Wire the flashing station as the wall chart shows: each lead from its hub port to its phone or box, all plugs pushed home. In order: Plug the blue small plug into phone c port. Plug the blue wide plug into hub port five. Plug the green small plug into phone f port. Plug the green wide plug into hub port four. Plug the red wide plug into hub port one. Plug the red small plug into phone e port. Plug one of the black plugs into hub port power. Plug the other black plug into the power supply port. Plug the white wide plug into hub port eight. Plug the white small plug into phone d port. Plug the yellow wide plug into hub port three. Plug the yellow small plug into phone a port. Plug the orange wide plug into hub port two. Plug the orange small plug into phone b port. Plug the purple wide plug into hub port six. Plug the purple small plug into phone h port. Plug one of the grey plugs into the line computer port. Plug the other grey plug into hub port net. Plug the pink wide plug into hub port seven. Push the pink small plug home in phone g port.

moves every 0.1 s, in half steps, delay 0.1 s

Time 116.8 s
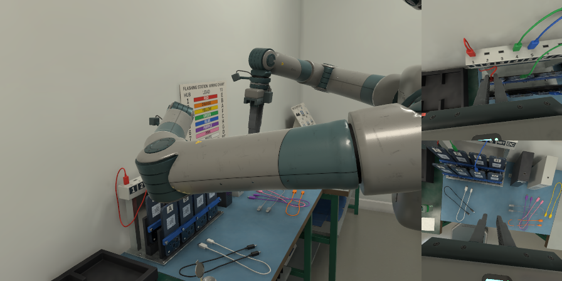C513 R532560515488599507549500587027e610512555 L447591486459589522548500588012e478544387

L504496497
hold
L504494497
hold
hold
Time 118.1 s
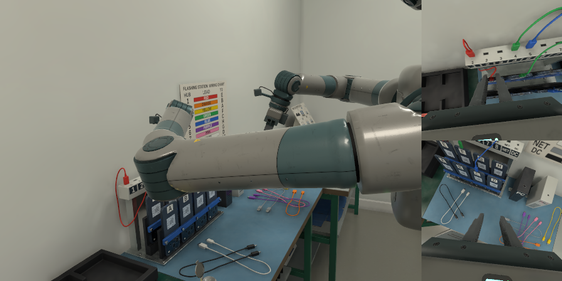C513 R539577525460591509525501597046e636523559 L448589485460589522549501587023e478543387

R512522510 L522430482e495472497
R504510501503494506500 L526418482500500498497e496462501
L535416480497498494500e499460506
L549424476495492491500
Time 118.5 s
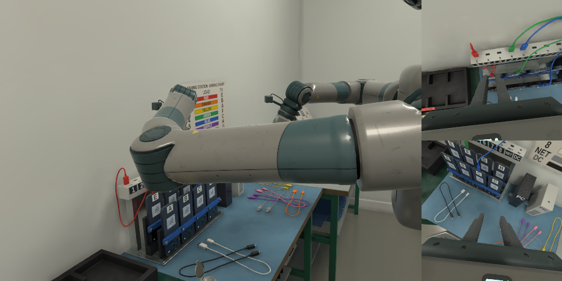C513 R541581527451587508516500599046e650528558 L452575482461589522548500588020e477536385

L577462472490482477500e508466525
Re498500500 L600504468484472464500e508460527
Re494502501 L618550465480460449500e510462527
R502498498e494504501 L626578466479454441500e510478523
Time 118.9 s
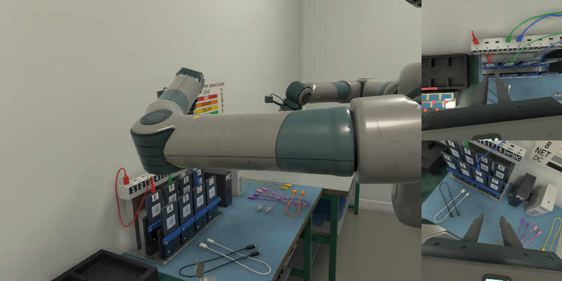C513 R541582527451587508517500599046e650528558 L468574478475596510535499594020e478529389

Re498502500 L633588469484450434500e506514515
L635590473487448431500e505558505
L638590474493448428500e502596486
L638588478499448427500e499614468
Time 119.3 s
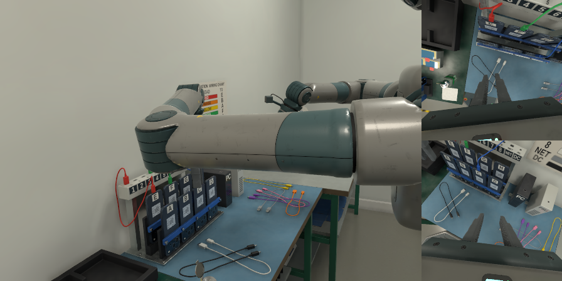C513 R541581527451587508517500599046e650528558 L488587474508600500509499600020e478531390

L637588483503448429500e502632447
L635586485509448430500
L628586488512452433500
L614586490515456439500
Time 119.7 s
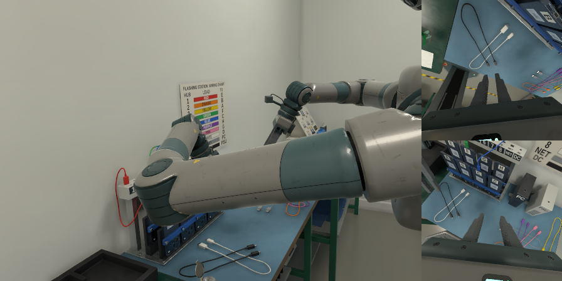C513 R541581527451587508516500599046e650528558 L514604472550586514475499597020e479559378

L588592492515464453500
L560600493511474468500
L533602493507486483500
L515600494503494491500
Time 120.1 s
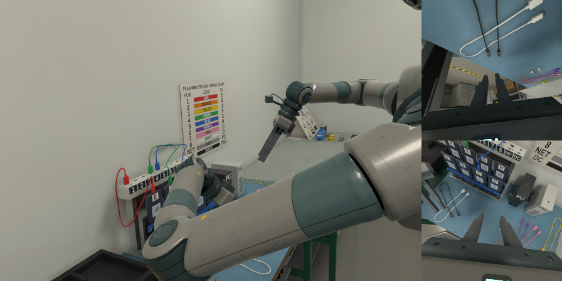C513 R541581527451587508517500599046e650528558 L525619471563572528459500591020e483575368

L507580495
L503558495
L502530498
L500512498
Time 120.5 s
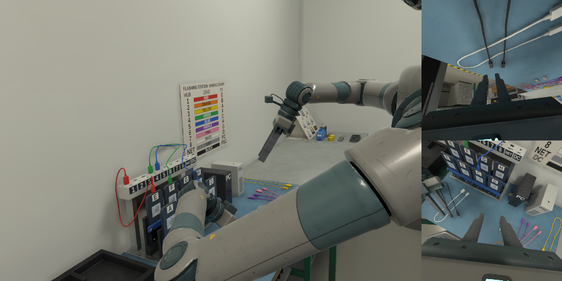C513 R541581527451587508517500599046e650528558 L527633470565570529458501591020e488585365

hold
hold
hold
L502506498
L502512498502498500500
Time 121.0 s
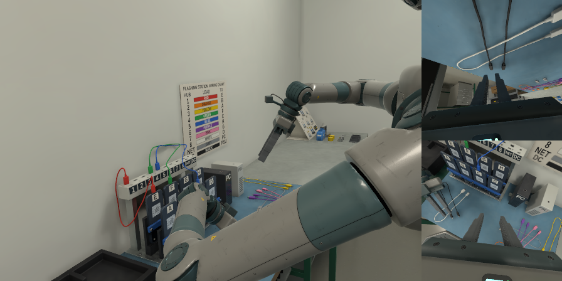C513 R541581527451587508517500599046e650528558 L527633470564571529458501591020e488585365

L502524498
L500532498502498502500
L500532500500498502500
L500528500
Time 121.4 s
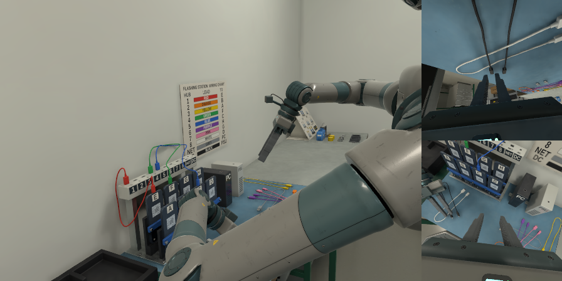C513 R541581527451587508517500599046e650528558 L527638470564571531457500590020e489587365

L502522498
L502516498
hold
L500502498
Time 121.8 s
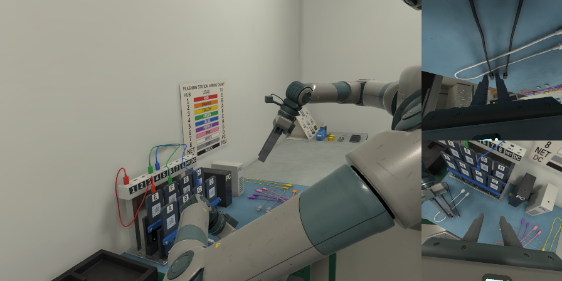C513 R541581527451587508517500599046e650528558 L527642471564571531456500590020e491589365

hold
L500498498500500500480
hold
hold
L502498498
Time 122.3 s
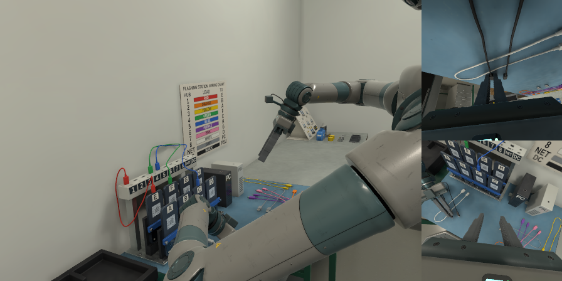C513 R541581527451587508517500599046e650528558 L527642471564571531456500590010e491589365

hold
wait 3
L502490498
L502478498
L500454498
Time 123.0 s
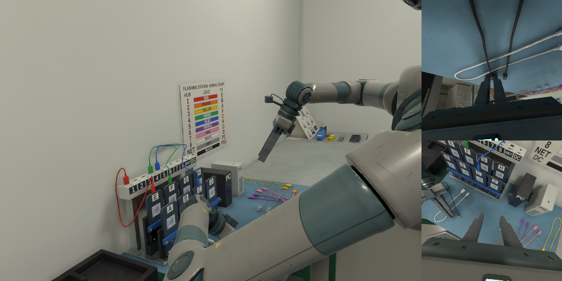C513 R541581527451587508517500599046e650528558 L527642471564571531456500590010e491589365

L499432496
L497410492499508506500
L494396489496518513500
L489392479492538528500
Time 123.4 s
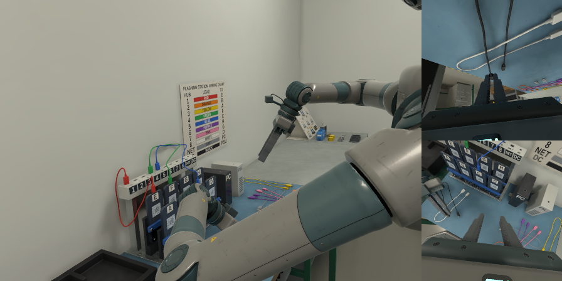C513 R541581527451587508517500599046e650528558 L526632470563572530457500590010e487584365

L481394471488554542500
L470396462491568556500
L464394461494576564500
L460394462501582569500
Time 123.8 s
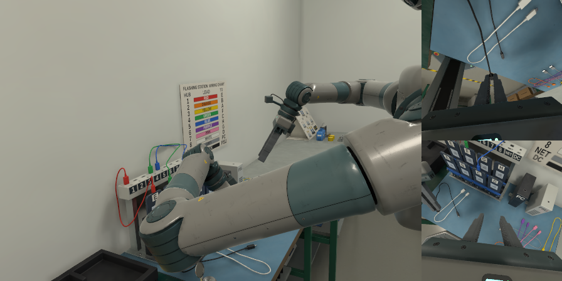C513 R541581527451587508517500599046e650528558 L523611466547588507490497599010e479560378

L458392464507582570500
L457390470517582568500e483364523
R499498496 L458390474524582565500e481354495
R499500494 L458388480532582560500e478372465
